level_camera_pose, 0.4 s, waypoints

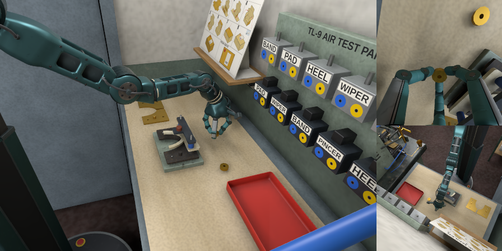R 114 582 786, 0 100 0, -96 0 -29, 25, tips 0 -21 151, 18 10 151, -18 10 151. Base. Camera 655, 1 57 82, 100 -1 0
R528645446500600500404500471025t500500500i500500500m500500500 B500500500

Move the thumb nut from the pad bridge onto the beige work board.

R528654446500600500404500471010t500510496i486492493m513492493
